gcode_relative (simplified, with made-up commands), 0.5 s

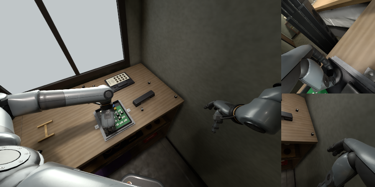R 436 -250 194, 0 0 -100, 100 0 0, 96, tips 17 -13 122, 29 106 123, 6 107 125, -18 107 121. L 359 246 33, 1 0 -100, 91 43 1, 7, tips 17 -30 124, 25 -62 125, 6 -45 64, -14 -43 56. Base. Head 11 48. Camera 127 15 642, 65 13 -75, 20 -98 0

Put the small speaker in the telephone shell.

T2 G91 G1 X0.0 Y0.0 Z0.0 A0.0 B0.0 C0.0 S11.2
T2 M100 (thumb) -3.9 13.0 2.5
T2 M100 (index) 1.1 -13.8 3.3
T2 M100 (ring) -0.1 1.1 1.1
